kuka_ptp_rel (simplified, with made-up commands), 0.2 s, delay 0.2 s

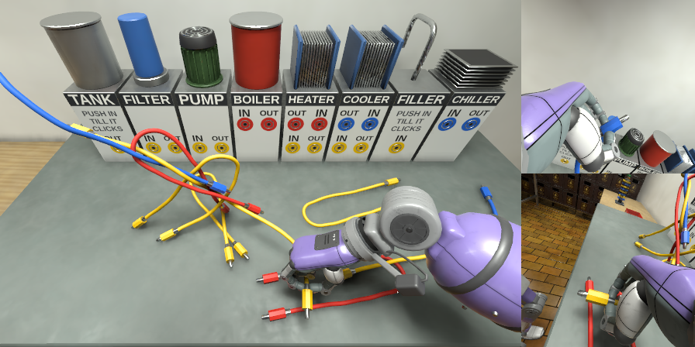R joints 44 50 -44 126 77 -69 -17, 304 -80 47, -23 6 -97, 26 97 0, 0, tips 16 37 105, 19 55 106, 7 45 62, -10 43 56. L joints 102 55 -7 83 78 -100 59, 503 365 560, 32 -77 -55, -92 -39 0, 3, tips 19 -33 106, 18 -58 108, 6 -45 63, -10 -43 56. Torso joints 470. Base. Head 0 46. Camera 148 0 510, 70 0 -72, 0 -100 0

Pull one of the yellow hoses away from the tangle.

R: PTP_REL {A1 -0.03, A2 -0.01, A3 -0.04, A4 0.03, A5 -0.08, A6 0.03, A7 0.03}
L: PTP_REL {A1 -0.28, A2 0.18, A3 0.13, A4 0.25, A5 -0.14, A6 0.18, A7 0.07}
L: GRIP(0.0)
